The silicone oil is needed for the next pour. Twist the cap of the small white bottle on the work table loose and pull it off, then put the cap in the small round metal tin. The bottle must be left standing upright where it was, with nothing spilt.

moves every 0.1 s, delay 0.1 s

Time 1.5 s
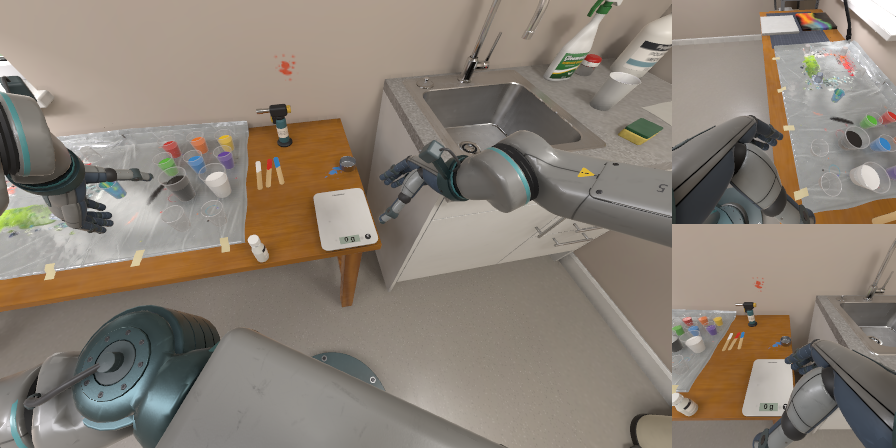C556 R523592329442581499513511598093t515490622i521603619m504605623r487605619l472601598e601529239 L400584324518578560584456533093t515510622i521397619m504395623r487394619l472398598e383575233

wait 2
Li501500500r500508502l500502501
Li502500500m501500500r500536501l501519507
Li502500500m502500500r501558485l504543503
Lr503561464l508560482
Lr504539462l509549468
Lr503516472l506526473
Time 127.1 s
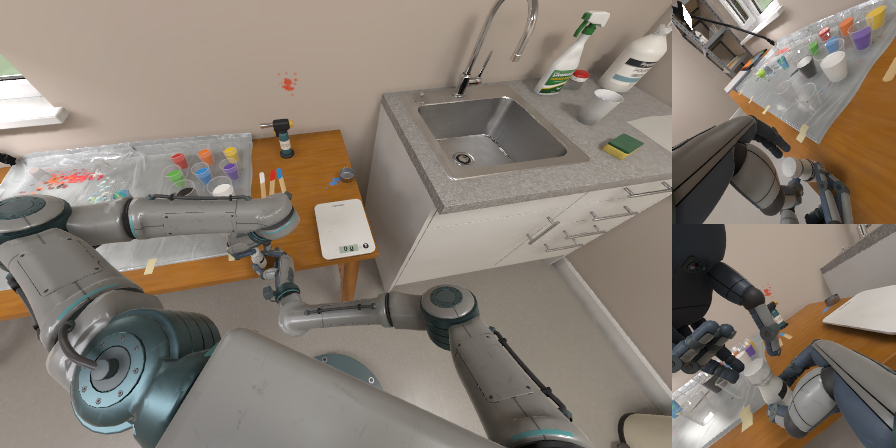C556 R443663329414530542544499590028t514522622i519565623m508565622r492529564l483531557e549614277 L443645329500600500599500486043t515482622i524423623m506423623r492468578l482468570e391574296

R499502502495500497500 L498501503t500499500i500500501m500501500r499500500l501500501
R499503502494500497500 L497502504
R499503502495500497500 L497501504i500499500
R499503501496500497500 L497501504
R499504501497500498500 L498501503
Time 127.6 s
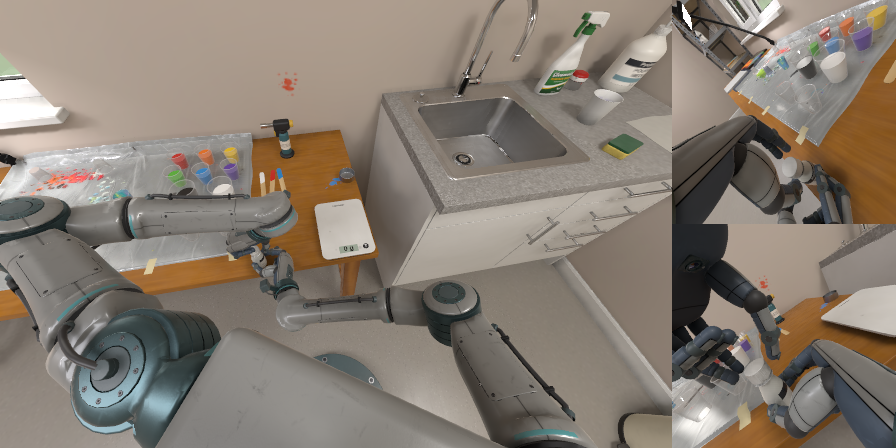C556 R443663330416538539544505590028t514522622i519565623m508565622r492529564l483531557e549611279 L442646331500600500599500486041t515481622i524424623m506424623r491468578l482468570e390574296

L499501502
R500505500
hold
hold
L498504501t500496500i500501500m500502500r500500499
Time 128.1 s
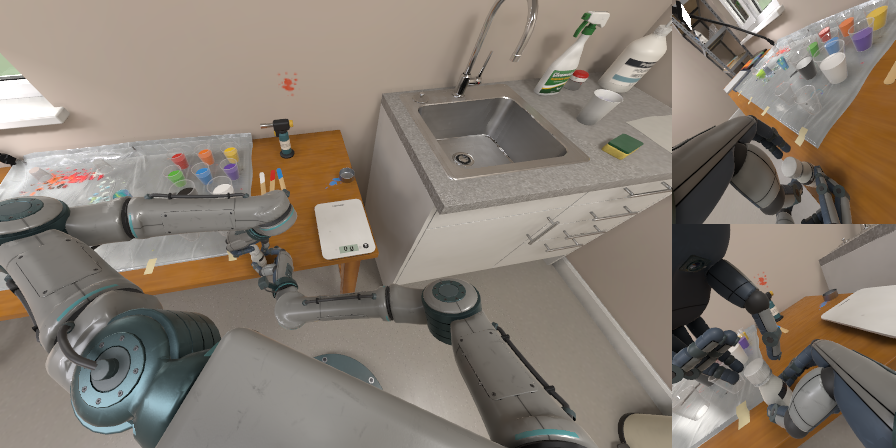C556 R443663331416539539544506590028t514522622i519565623m508565622r492529564l483531557e549611279 L441646332500600500599500486041t515481622i524424623m506424623r491468578l482468570e390574296

L496507501t501492499i500504500m500504499r501501497l501500498
L496508501t500498500i500501500m500501500r500500499l500499500
L498506501t500493499i500504500m500504500r500501498l501500499
Lt500499500i500501500m500501500r500500501l500500501
L500501500t500502500
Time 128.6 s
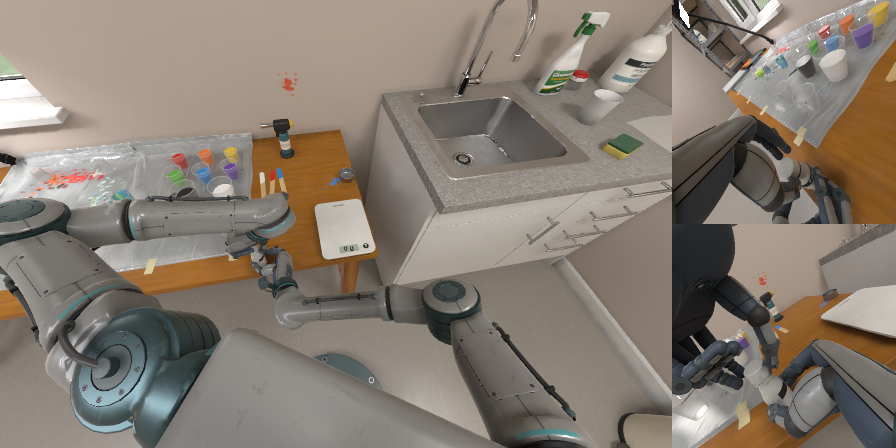C556 R443663331416539539544506590028t514522622i519565623m508565622r492529564l483531557e549611279 L440649332500600500599500486032t515475622i524427623m506428623r491469577l482468569e390575295

Lt500503500i500505500m500504500
Ll501499501
Rt502543479m497483493 Li500505500
Li500505500m500504500
Li500505500m500504500
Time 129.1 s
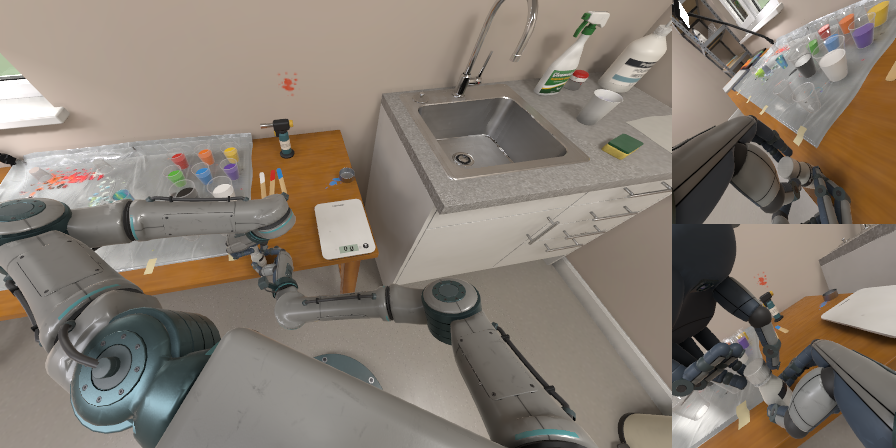C556 R443663331416539539544506590028t514522622i519565623m506565622r492529564l483531557e549611279 L440649332500600500599500486029t515477622i524433623m506432623r491469578l482468570e390575295

Li500505499m500504500
Li500506499m500504500
Li500501500m500504500
Li500498500m500504500
Lm500502500
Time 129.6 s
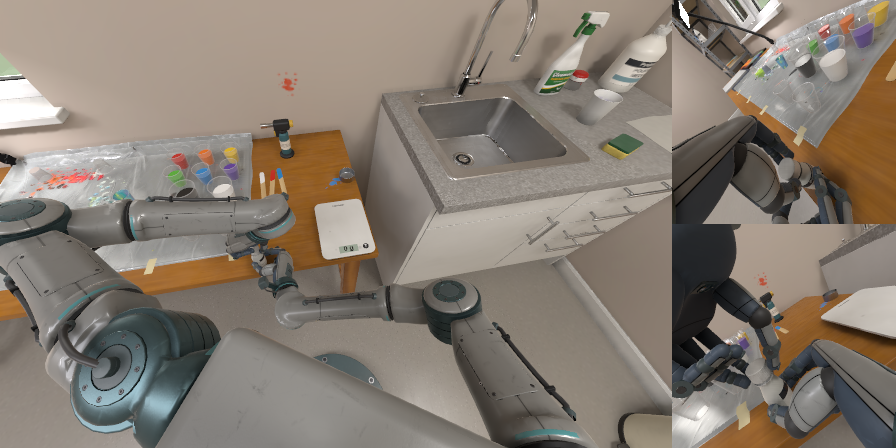C556 R443663331416539539544506590028t513522622i519565623m505565622r492529564l483531557e549611279 L440649332500600500599500486024t515477622i524437623m506438623r491469579l482468570e390575295

Lt500494499i500502499m500502499r500500498
L500501501t500491498i499505499m500504498r500501496l501501496
Lt500493499i499504500m500503499
Rt501543479 Lm499504498r500501496
Lt501492499i500504499m499505498r500501496l501501496
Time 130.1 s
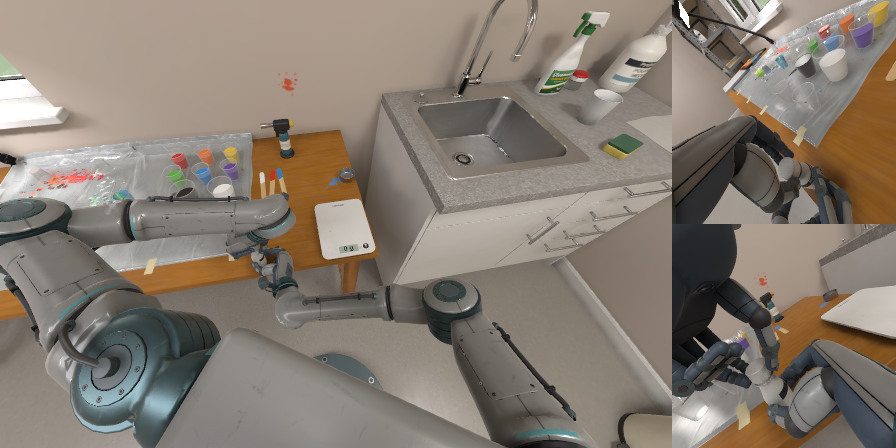C556 R443663331416539539544506590028t513522622i519565623m505565622r492529564l483531557e549611279 L440649332500600500599500486022t515475621i523438623m507438623r492469575l482468567e390575296

Lt501491498i500505499r500501496
Lr500501496l502500496
Lt501490498i499506499m500507498r500501496l501500496
Lr500501496l501500496
Lr500501496l500500497
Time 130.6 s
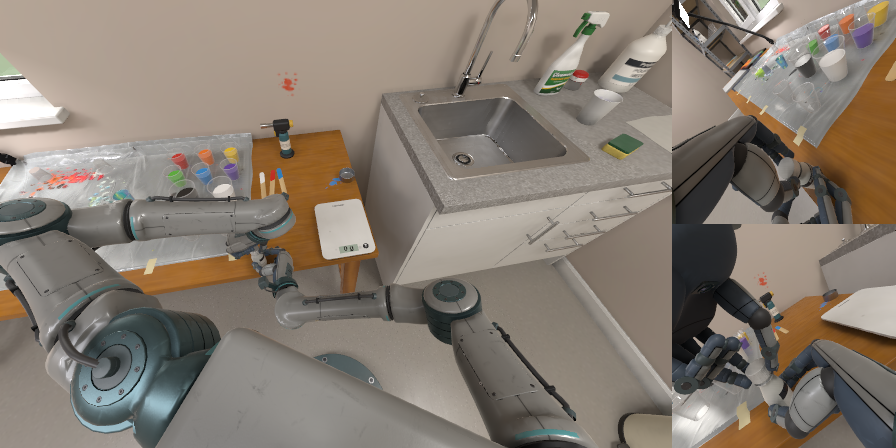C556 R443663331416539539544506590028t512523622i518565623m505565622r492529564l483531557e549611279 L440649332500600500599500486021t515475622i524438623m506439623r492471570l483469561e390575296

L499502501t501489497r500501496l500500497
Lm500505498r500500496
Lm500506498
L500501501t502487496i499506498m500507497r500500497
Lt502485496i499507498r500500497
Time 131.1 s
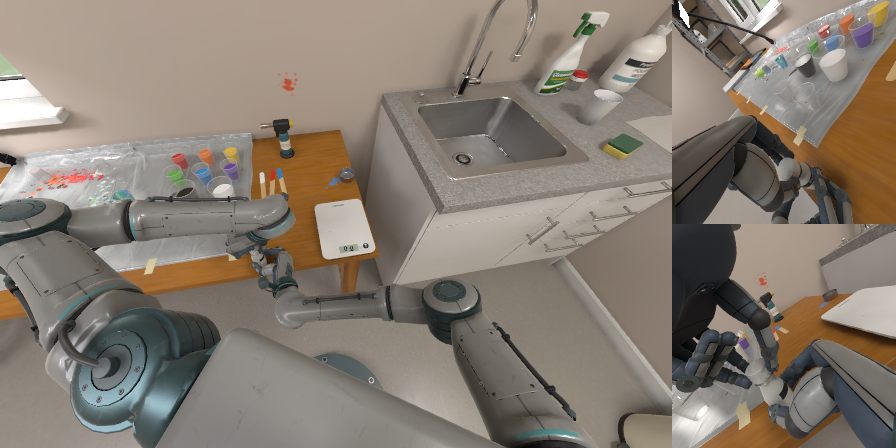C556 R443663331416539539544506590028t512523622i518565623m505565622r492529564l483531557e549611279 L440649332500600500599500486020t515475622i524439623m506439623r492472565l483469557e390575295

Lt503479493i498511497m500511495r500499498
Rt501543479i501472490 Lt502480494i498510497
L500501501500498500500t503478493i498512497m499512495
Ri500473491 L500501501500496500500t503477492
Rt503542480i496476492 L500501502500491500500
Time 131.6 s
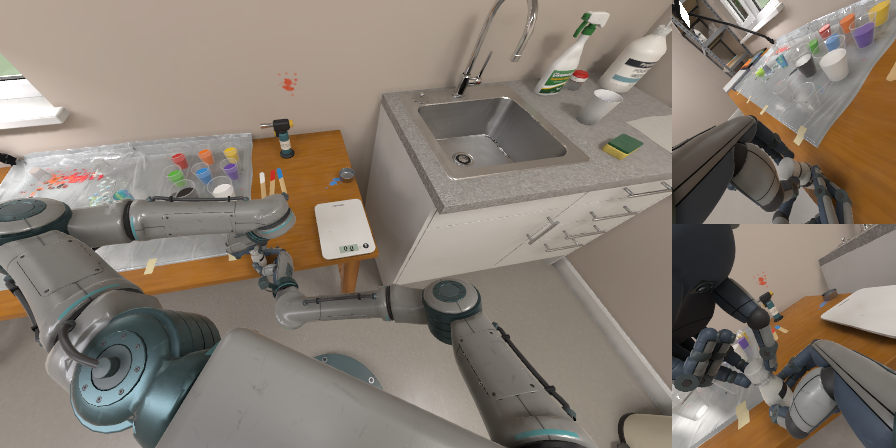C556 R443664331416539538544506590027t511523622i525564623m505565622r492529564l483531557e549611279 L440649332500600500599500488019t515474622i524439623m506439623r492471564l483469557e391575296

L499501502500484500500
Ri500472490e498502499 L499501502500477500500e506502509
Ri496475491 L500501502500472500500
Rt505541480i494477492m500482492 L500502501500468500500t507477492m500514494
L500501502500467500500
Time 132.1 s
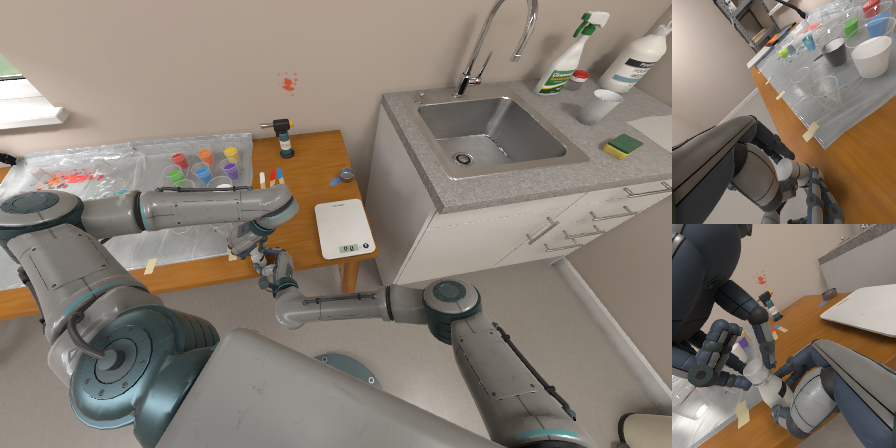C556 R443663331416539538544507590026t508524621i525564623m505565622r492529564l483531557e549611279 L440649332500600500597500526018t510474621i524441622m506438624r492471564l483469557e394575301

Rt508541481i495474491 L499501502499474500500t511477492m499514493
L499501502499487500500t514477492m499515493
L500501501500496500500
Rt509540482i498471490m500480491 Lt517476491m499516492
L500501501
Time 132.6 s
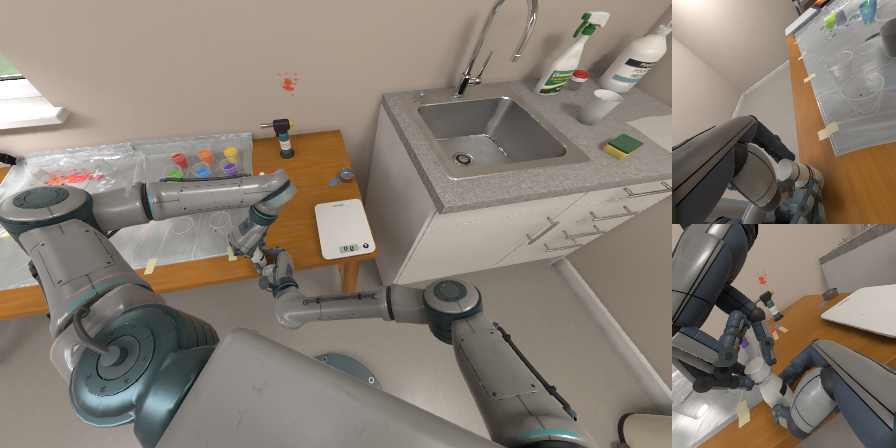C556 R443663330416539538543506590026t508525621i519566623m506566623r492529564l483531557e549611279 L440649332500600500585500553018t508473621i524442622m508438623r492471564l483469557e395575302

Lt517471488i497512496m497519491
Lt513470487i496515495
Rt508537482i487474491 L500501501500499500500m498519491
L500501501500498500500
Rt511537483i487473490 L500501501500497500500
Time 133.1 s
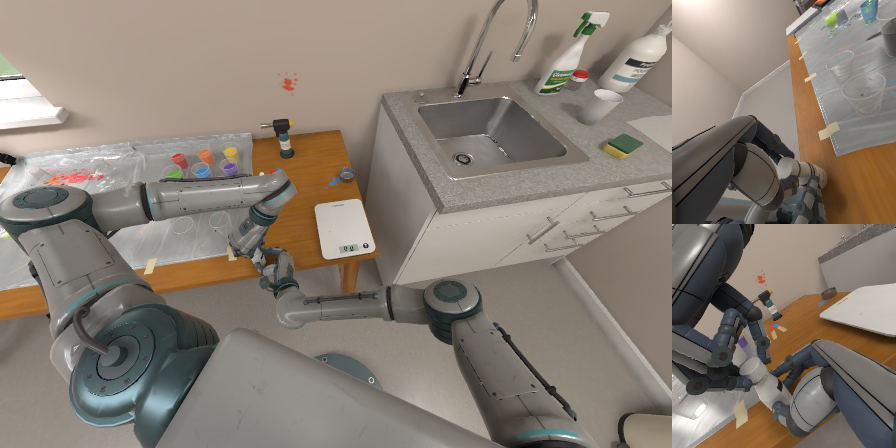C556 R443664331416539538544507590021t510528620i532564623m509564622r492529564l483531557e549611279 L440649331500600500585501553018t515473621i524439622m507438623r492471564l483469557e395575302

Rt511536483i487471489
hold
Rt511535482i494467486m497486494
Rt504519490i497485494m498490496 L501501501t499470488i497519494m498512494
Rt503515493i497487495m499492498 Lt497471488
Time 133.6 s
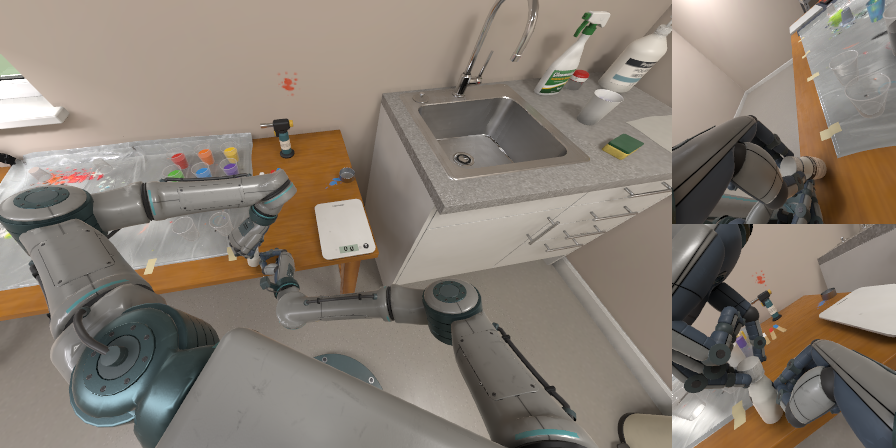C556 R444665331417540539544506589000t516548614i523552620m505551617r492529564l483531557e550612278 L440649331499600499583501555018t525473622i523438623m507443622r492471564l483469557e395575302

Rt503513495m500493499 Lt496471488
R498498498t502508497i498491496m501498500r499500501l501500503 Lt495471488
R501498497t501499502i501498499m500504502r499501507l500500505
R501497497501499501500t500478505i503516502m501521504r499501506l500499510
R500495497503499502500t499465506i503527502m501532504r499502510l500500507 Lt496471488
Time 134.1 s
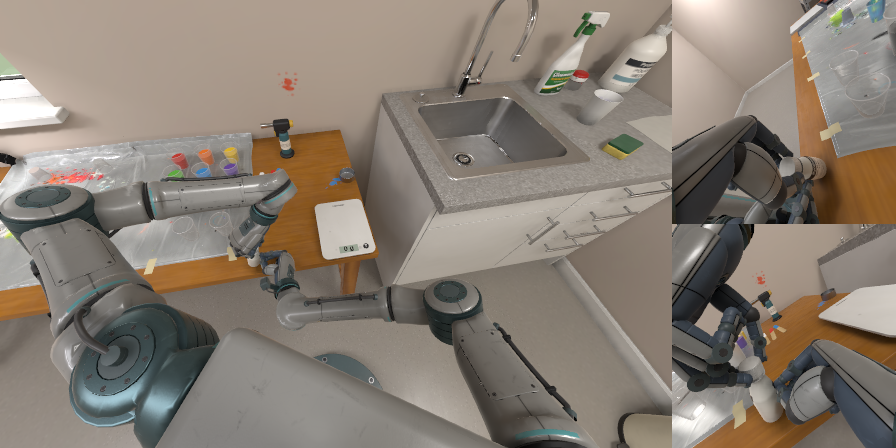C556 R445664330417539539544506590000t516547616i523555621m505551619r492529569l483531560e551611279 L440649331499600499583501555018t522473622i522437623m506442622r492471564l483469557e395575302

R500495497505499503500t499464506i502526502l500500504
R500496497506500503500t501477502i500515500m501516501l500501503
R501497498505500502500t500493500r500501502l500502505
R500497499504500502500t500500499i499501499 Lt498471487i498518494
R500498499t500502500r500500501l500501502
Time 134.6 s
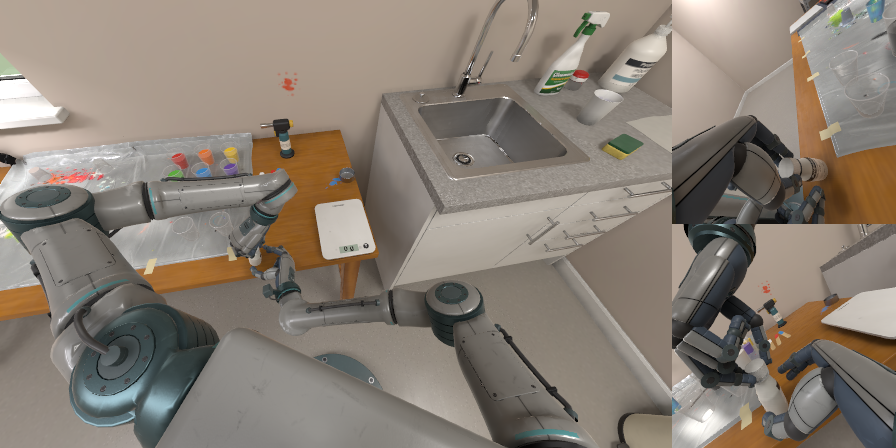C556 R445662329415532541543500590056t515511622i524582624m506582623r491531577l482532568e551612278 L441649332499600500583501555019t518473622i523438623m506441623r492471564l483469557e395575302

Rl500500502
Li498516495m500514493
hold
hold
hold
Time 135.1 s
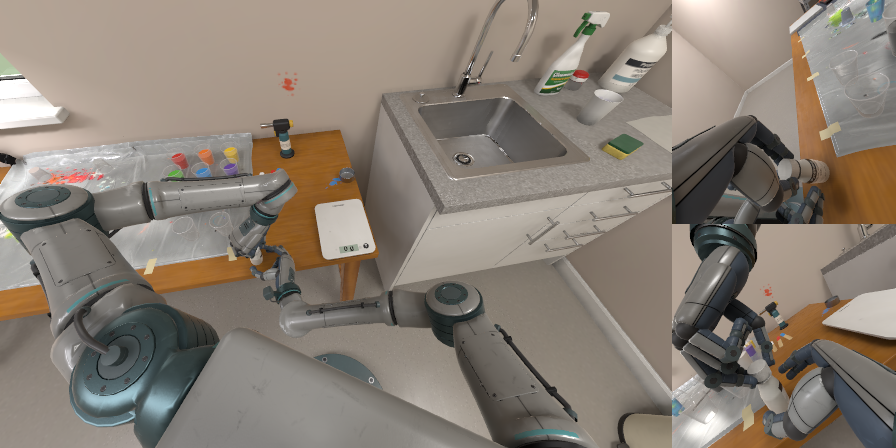C556 R444661328414531541543499590055t515513622i524582623m506582623r491531579l482532570e551613278 L441649331499600500583501555019t513474622i523440622m507440623r492471564l483469557e395575302

R501500502 L500500500500501498500
R502501503 L500499500499503498500t505470488i498514496
R502501503 L499498501498506496500t505474490i499512497m499513494
R502500502 L499498502497509495500t505480493i499509497m499511495r500500498
L499499501496512493500
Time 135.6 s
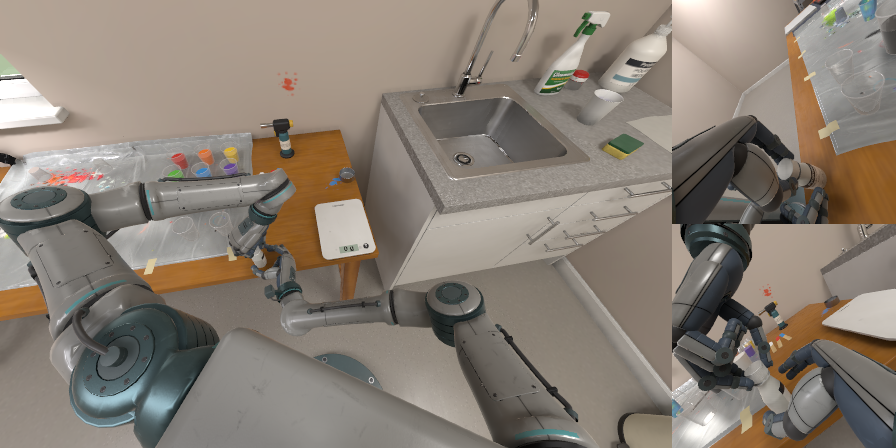C556 R445661329414531541543499590055t515513622i524582623m506582623r491531579l482532570e551612278 L440648332504600497587498550019t513474622i524440622m507439623r492471564l483469557e394575300

R500500500 L499500502495514492500
L499501503494515492500t504479493
L499501503493515493500
L499501502494512495500
R500500500 L500502501496508497500
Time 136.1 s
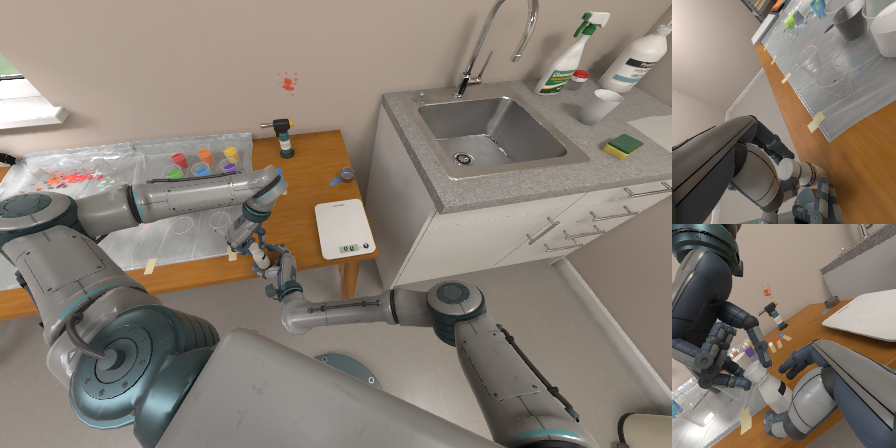C556 R445661329414531541543499590055t515513622i524582623m506582623r491531579l482532570e552612278 L440649332514598484596490526019t514475621i524440622m507440623r493471564l483469556e392575297

L500503501498505498500
L500503500t503484495i499507498m499508496r499500499
L500503500t501494499i500502500m500502499r500500499
Lt500501500i500499500m500499500r501500500
Lt500503500i500496501m500496501r501500500
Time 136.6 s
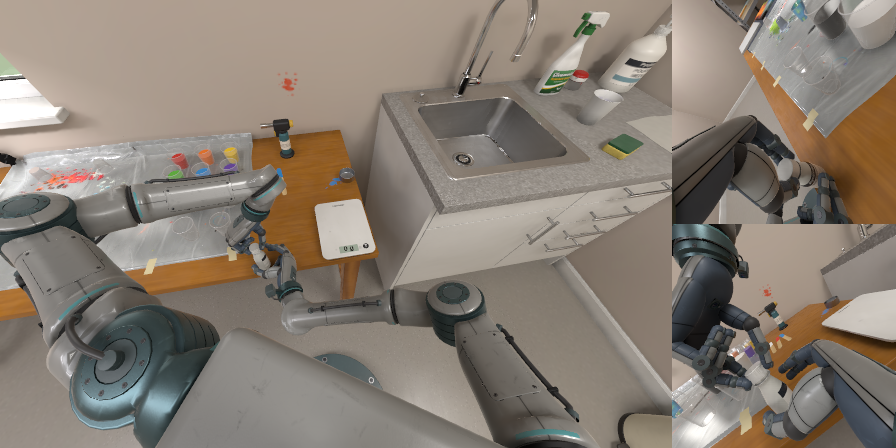C556 R445661330414531541543499590055t515513622i524582623m506582623r491531579l482532570e551612278 L440649333516597480597488520021t514476622i524440622m506440623r492471564l483469556e392575298

Lt500504499i500494500m500494500
Lt501512500i499482501m500481500r499500503l500500506
Lt501508500i500484500m500484500r499499510l500500505
Lt501503501m500490500r499499509l499499509
Lt501498500i500497499r499499505l500499505
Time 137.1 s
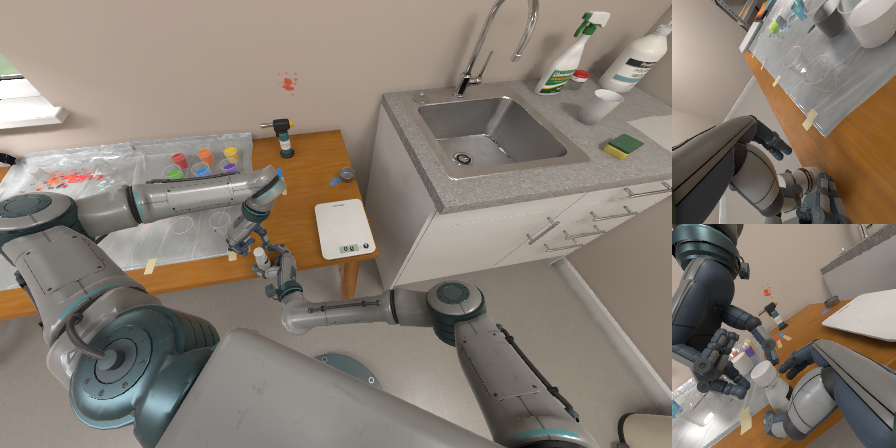C556 R445661329414531541543499590055t515513622i524582623m506582623r491531579l482532570e551612278 L440650333516597480597489520048t514486622i524423624m506422623r493471570l483469561e392575298

Lr499498505l499498507
Lr499499503l500499502
Lt500499500r499499503l500499502
Lr500500502l500500502
hold
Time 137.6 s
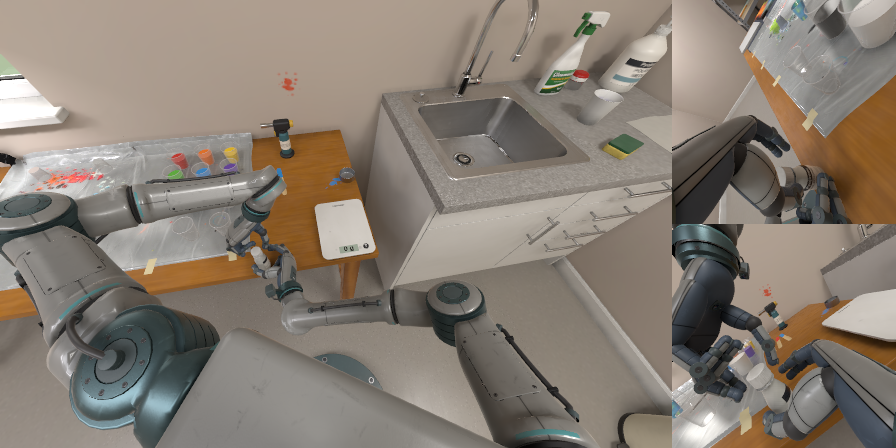C556 R445661329414531541543499590055t515513622i524582623m506582623r491531579l482532570e551612278 L440650333516597480597489520046t515483622i524422623m506421623r491469577l482468568e392575298

hold
Ll500500502
hold
L500499499
hold
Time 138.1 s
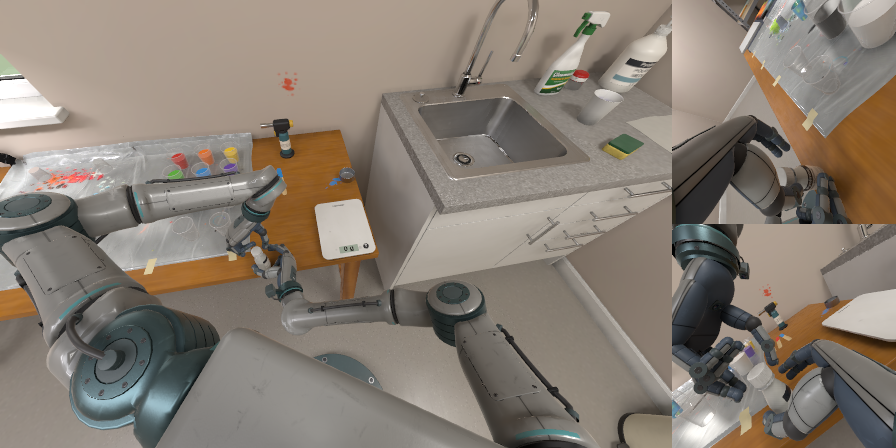C556 R445661329414531541543499590055t515513622i524582623m506582623r491531579l482532570e551612278 L440650333516597480597489520046t515483622i524422623m506421623r491469578l482468570e392575297

hold
hold
L500496500t500502500i500498500m500498500
L500490500501499501500t500507500i500494500m500494500
L500486499505495505500i500494500m500494500
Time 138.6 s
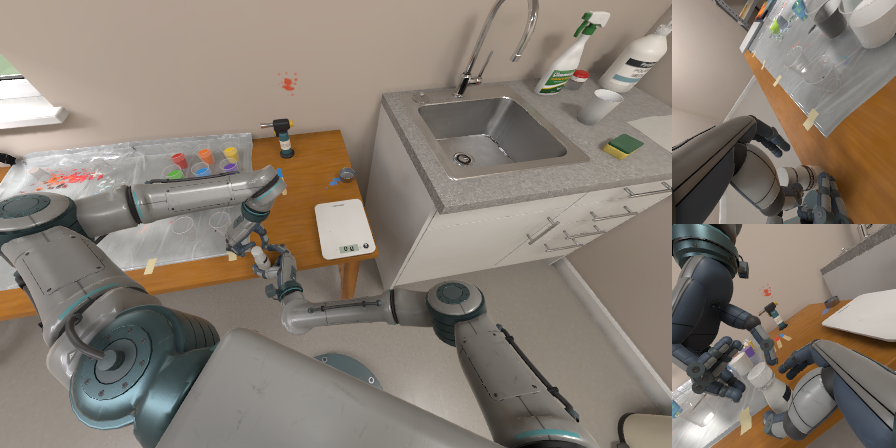C556 R445661329414531541543499590055t515513622i524582623m506582623r491531579l482532570e551612278 L440648332515597481597489521048t515484622i524421623m506420623r492469579l482468570e391574297

L501485498509488509500i500495500m500495500
L501487498511473512500t500507500i500493500m500493500
L501490499510460512500
L501495500505455508500t500514500i500487498m500486500
L500499500500455503500
